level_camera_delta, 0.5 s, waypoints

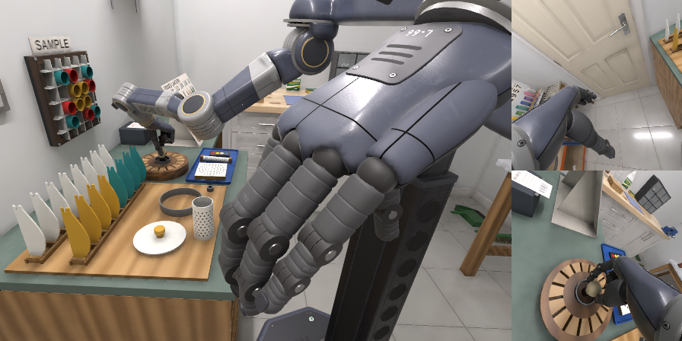R -326 402 948, 0 100 0, 51 0 86, 4, tips -1 34 125, 32 61 126, 7 45 68, -10 41 61, -22 41 55. L 51 126 149, 0 100 0, 94 0 35, 96, tips 15 12 123, 21 -106 124, 4 -106 125, -13 -107 122, -28 -104 102. Base. Camera 485, 2 44 90, 100 -5 0

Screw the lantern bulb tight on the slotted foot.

R500500500500499500496t516505497i489493496m500500500r500500499l501500500 L500500500500500500500 B500500500
